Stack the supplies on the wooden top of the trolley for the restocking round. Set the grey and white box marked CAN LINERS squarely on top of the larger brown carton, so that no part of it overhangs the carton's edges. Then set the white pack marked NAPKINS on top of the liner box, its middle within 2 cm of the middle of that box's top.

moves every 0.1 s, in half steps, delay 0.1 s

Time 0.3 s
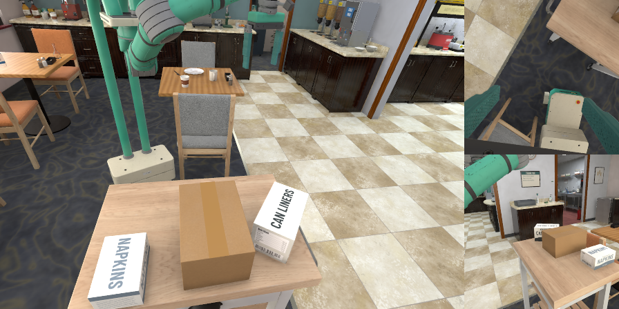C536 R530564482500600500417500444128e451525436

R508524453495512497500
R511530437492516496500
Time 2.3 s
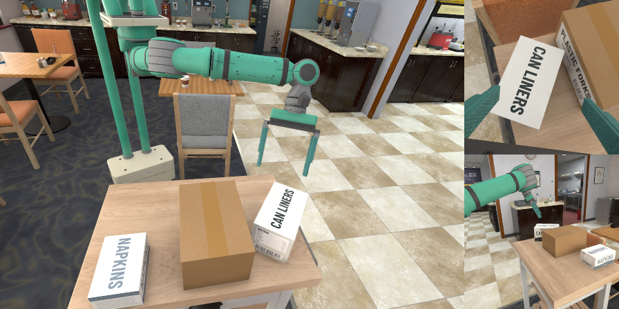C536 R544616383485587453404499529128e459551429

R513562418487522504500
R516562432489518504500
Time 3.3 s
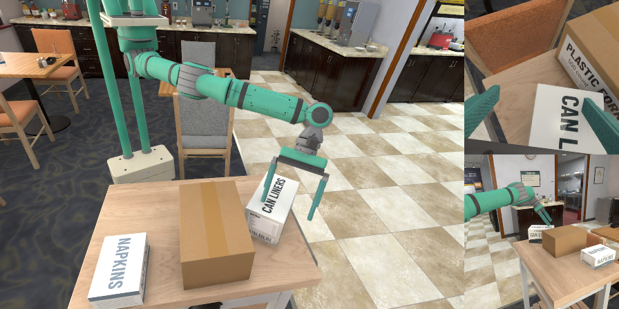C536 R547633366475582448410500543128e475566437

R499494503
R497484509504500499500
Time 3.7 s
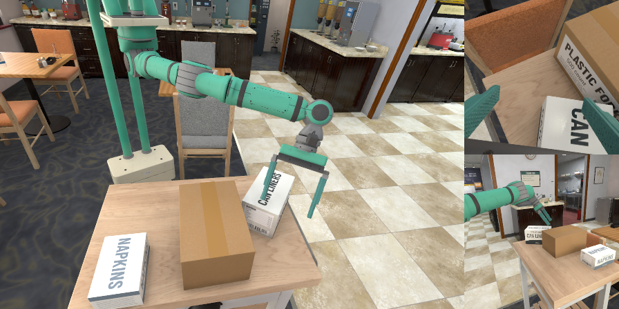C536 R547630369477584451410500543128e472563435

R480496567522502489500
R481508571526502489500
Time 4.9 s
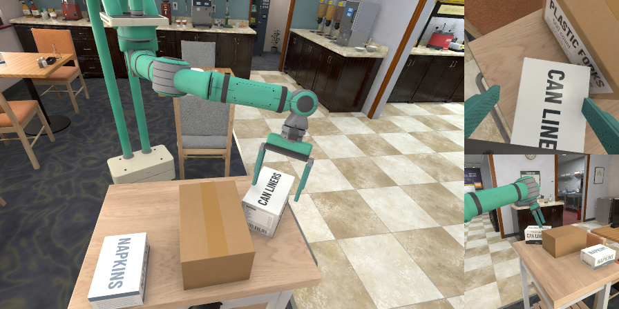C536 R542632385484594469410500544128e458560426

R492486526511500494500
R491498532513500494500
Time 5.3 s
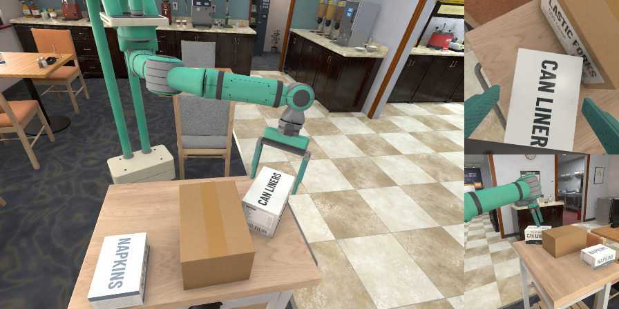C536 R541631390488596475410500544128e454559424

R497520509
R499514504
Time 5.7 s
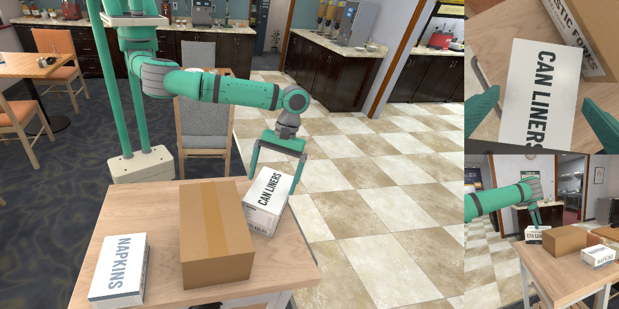C536 R540634392489597478410500544128e452561423

hold
R502512499
R502526499
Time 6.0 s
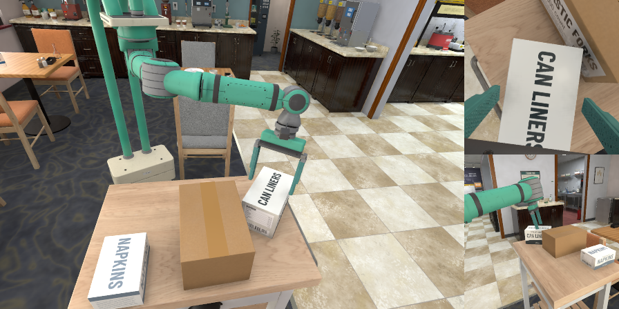C536 R540634392489597478410500544128e452561423

R500542500
R500550500
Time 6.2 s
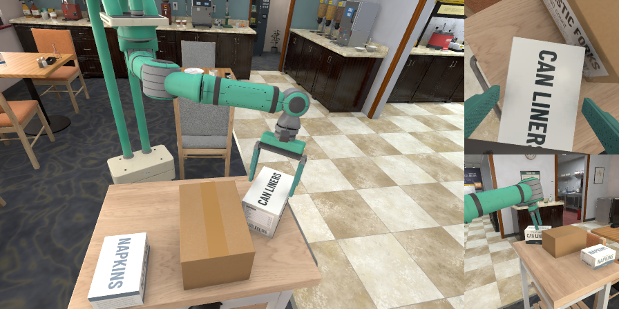C536 R540638392489597478410500544128e452564422

R499554498
R500552500
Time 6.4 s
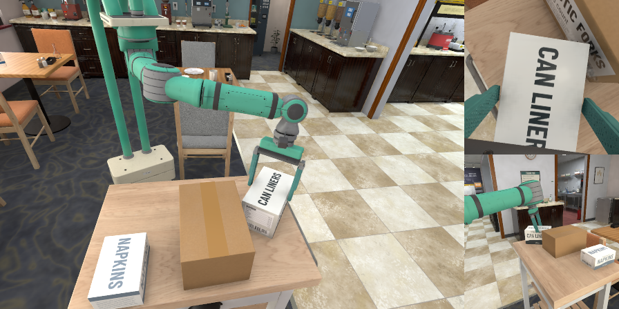C536 R540642392489597478410500544128e452565422

R500542500
R500528500
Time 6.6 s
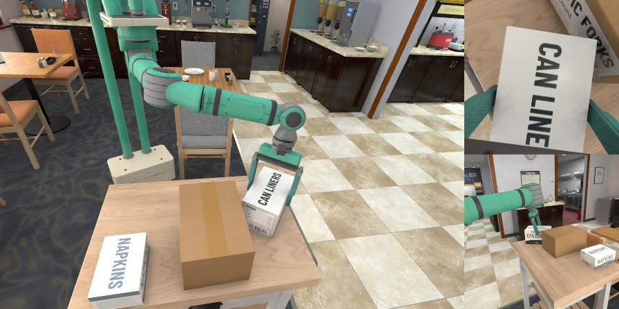C536 R540648392489597478410500544128e452568422

R500514500
R500504500
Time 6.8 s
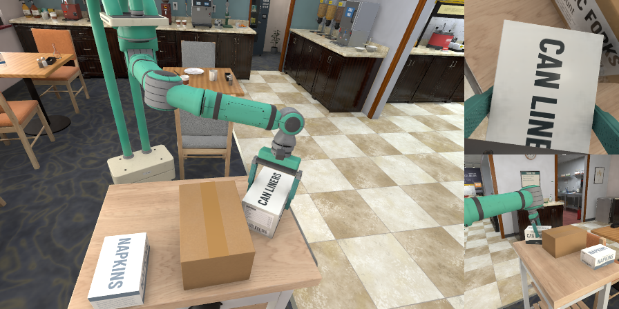C536 R540652392489597478410500544128e453570422

hold
R500500500500500500485
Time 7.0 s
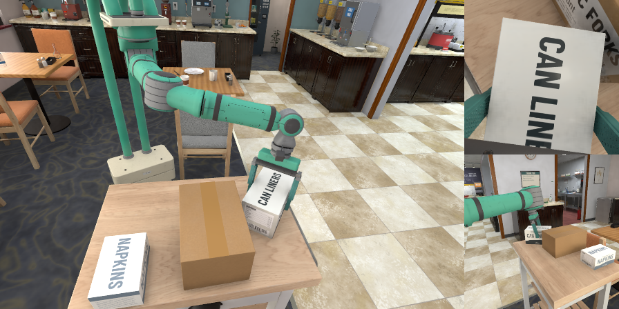C536 R540652392489597478410500544128e453570422

hold
hold
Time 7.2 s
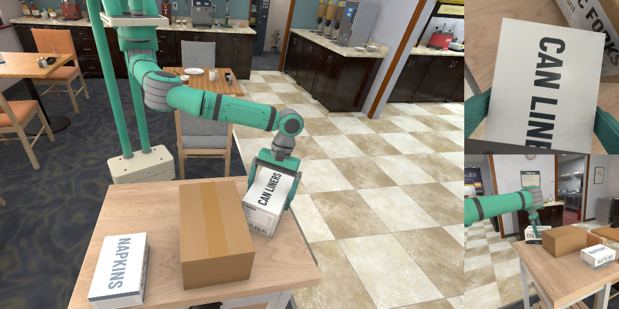C536 R540652392489597478410500544119e453570422

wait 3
R499484498
R499466498e497490499
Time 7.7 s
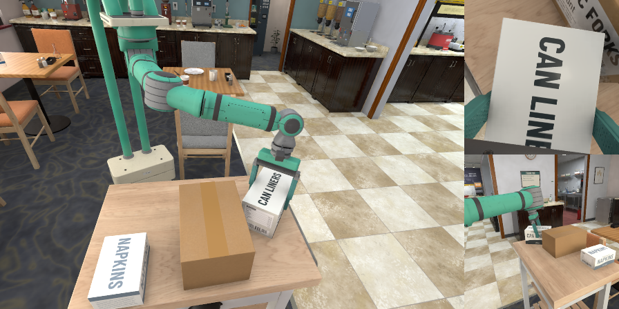C536 R540652392489597478410500544119e453570422

R502436499
R503410501
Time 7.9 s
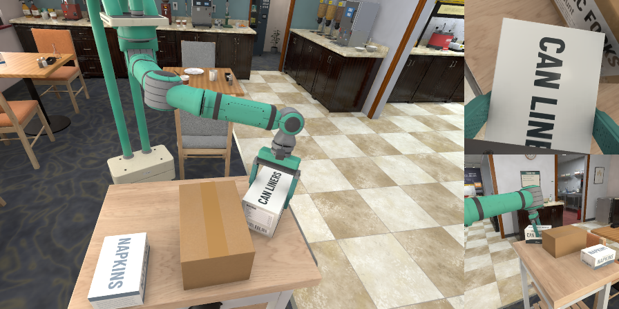C536 R540648392489597478410500544119e452568422

R501390502
R500386500
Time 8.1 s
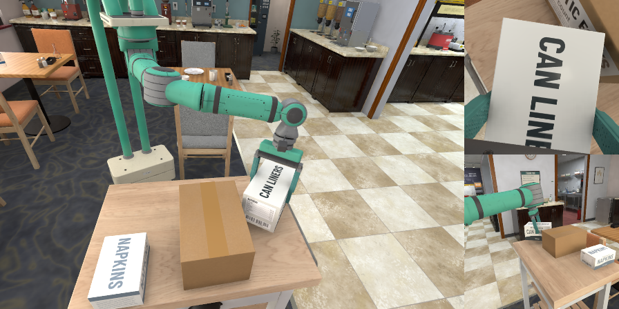C536 R540638392489597478410500544119e452562423

R500386500500500500500
R500388500
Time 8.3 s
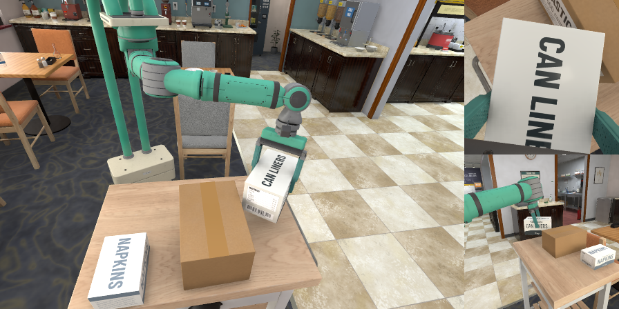C536 R540626392489597478410500544119e452556424

R494400496500498500500
R486416488500494500500
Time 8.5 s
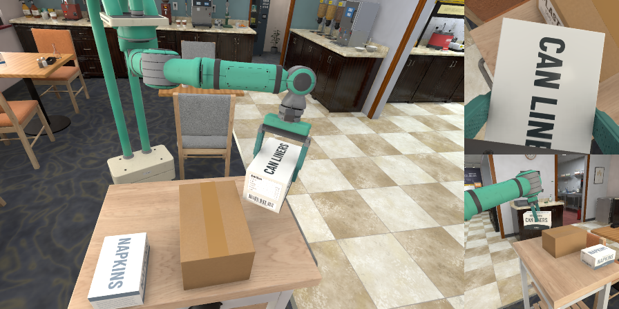C536 R540614392489597479410500544119e452550425

R463438470500484500500
R438456453500474500500
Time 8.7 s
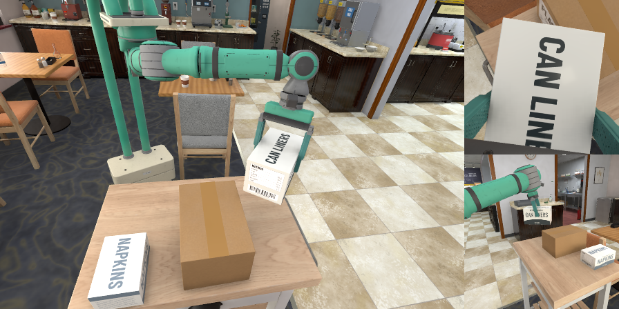C536 R538607390490597479409500541119e449547425

R422474441500468500500
R419488438500466500500
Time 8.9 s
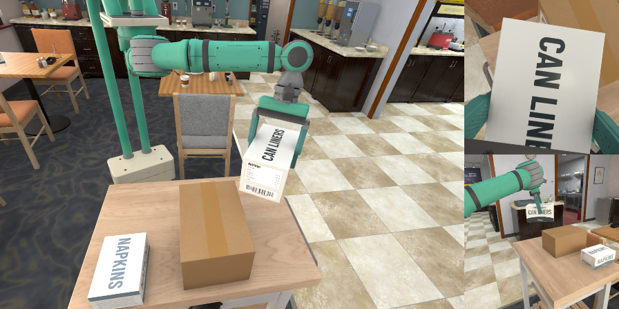C536 R530603384493597477405500530119e439545421

R416494437500466500500
R414498435500466500500
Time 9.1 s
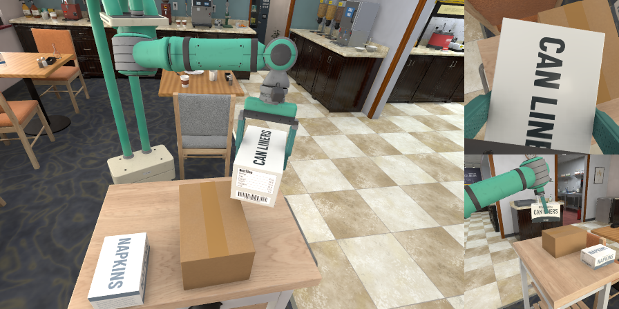C536 R521603377496597476401500517119e428545418

R416502437500466500500
R419506438500466500500
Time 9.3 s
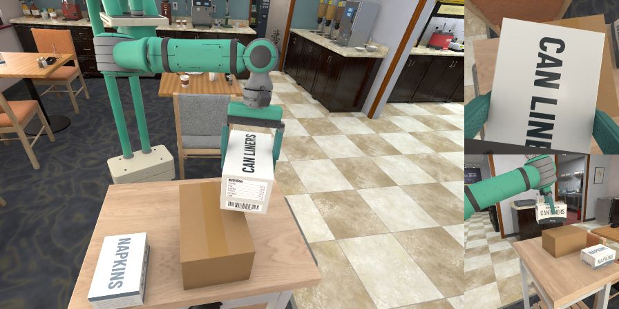C536 R512603370500597476400500503119e418546416

R425512444501470502500
R432518453501478502500
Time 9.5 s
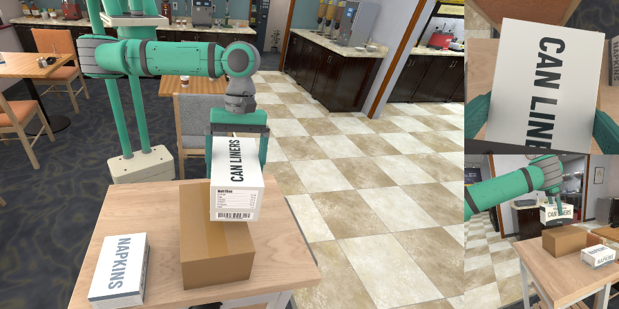C536 R503605364503597476401500490119e410548415

R457520470500488500500
R476518485498494501500
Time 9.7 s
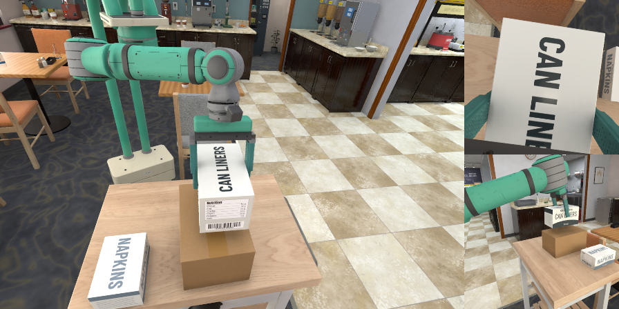C536 R497608359504597477402500483119e405550414

R494510496
R497500499
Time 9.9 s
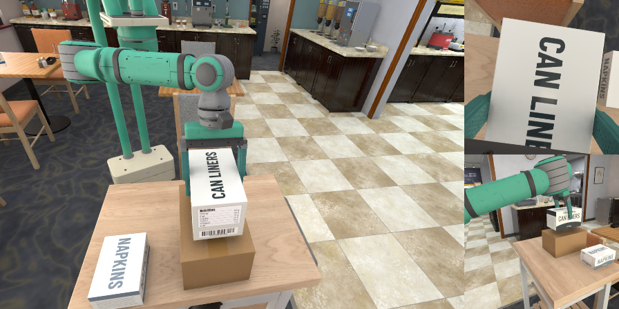C536 R495610358504597476402500481119e404551414

hold
hold
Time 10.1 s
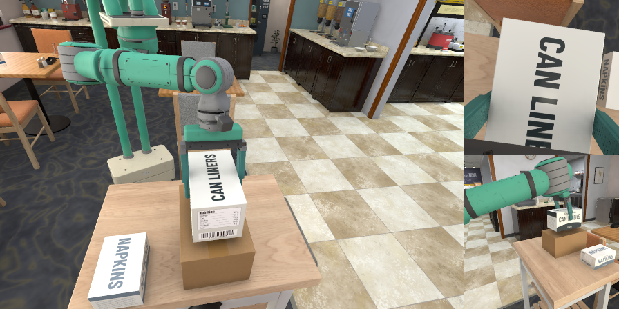C536 R495610358504597476402500481119e404551414

R501504502
R501516502
R499522503
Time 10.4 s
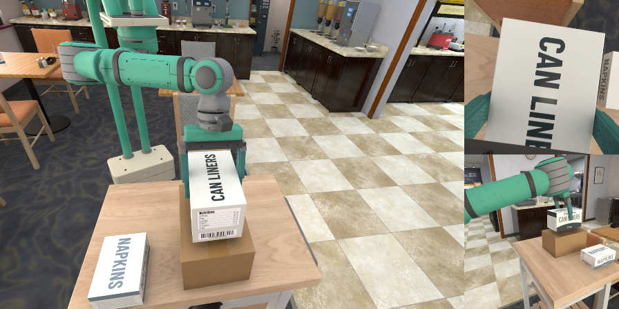C536 R495612358504597476402500481119e404552414

R499520503
R501516502
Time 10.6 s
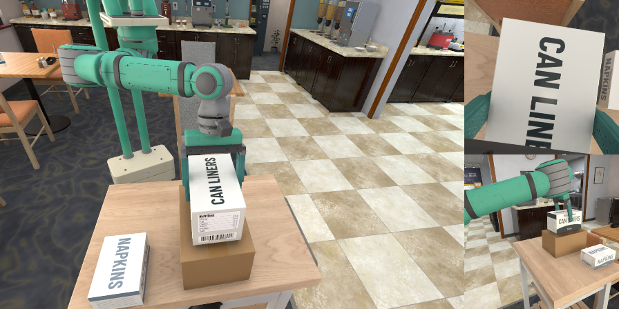C536 R495615358504597476402499481119e403554413

R500510500
R500502500
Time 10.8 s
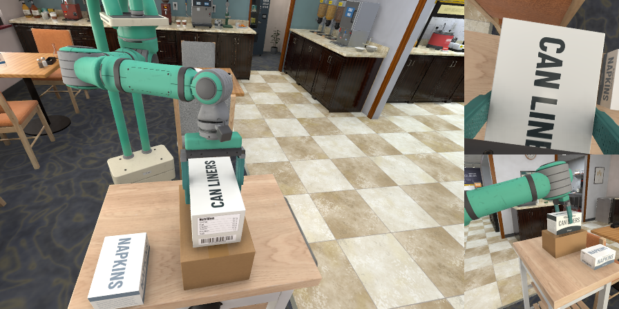C536 R495617358504597476402499481119e403554413

R500500500500500500500
hold
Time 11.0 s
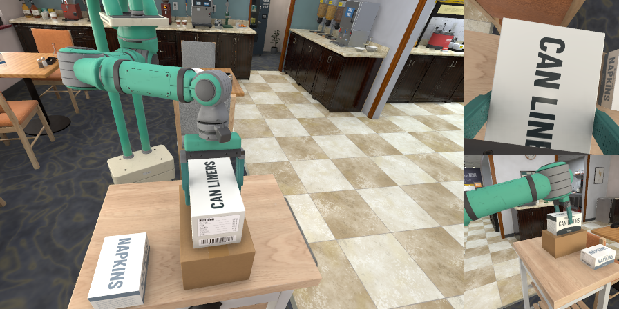C536 R495617358505597476402500481119e403555413

hold
R500494500
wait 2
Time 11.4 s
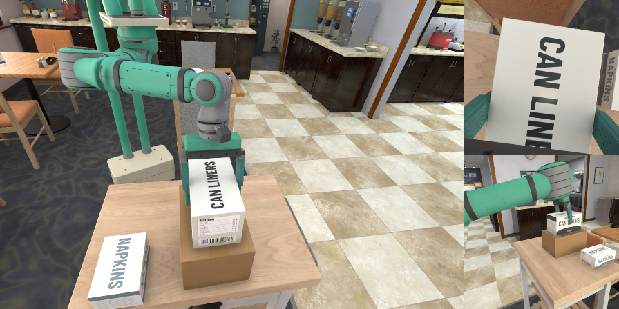C536 R495617358505597476402500481119e403554413

hold
R500500500500500500510
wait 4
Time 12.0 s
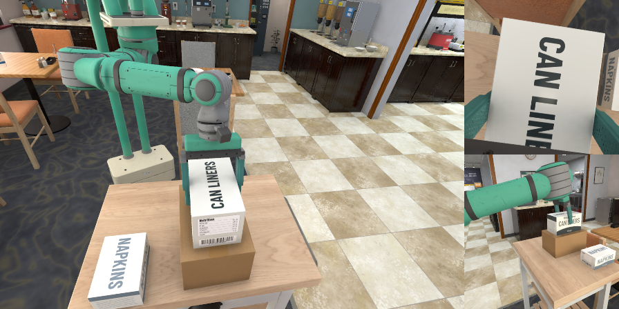C536 R495617358505597476402500481119e403554413

hold
R500496500
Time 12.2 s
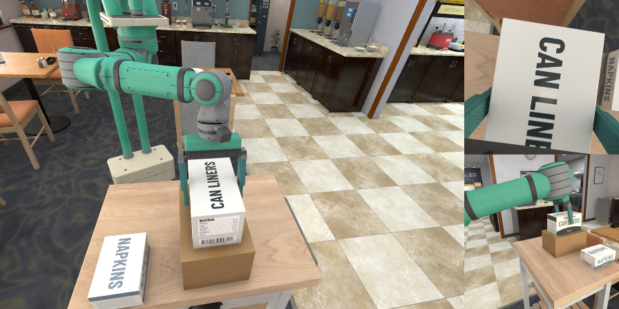C536 R495617358505597476402500481128e403554413

R500484500
R500464500
